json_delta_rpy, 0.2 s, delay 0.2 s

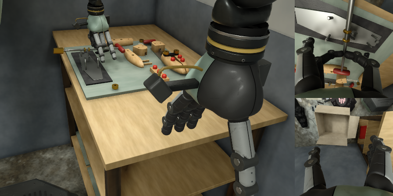R 375 -570 220, 0 0 -100, 0 100 0, 126, tips 0 -75 145, 23 74 147, 0 74 147, -23 74 147. L 422 193 72, 2 3 -100, -22 97 3, 0, tips 0 10 128, 23 -80 145, 0 -8 130, -23 -89 140. Base. Camera 181 -767 467, 38 76 -53, 91 -41 6

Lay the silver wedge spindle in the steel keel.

{"left": {"position": {"x": -6.3, "y": 11.9, "z": 3.5}, "rotation": {"roll": -0.7, "pitch": -1.0, "yaw": 13.6}, "index": {"index_x": 0.0, "index_y": -0.1, "index_z": -1.1}}}
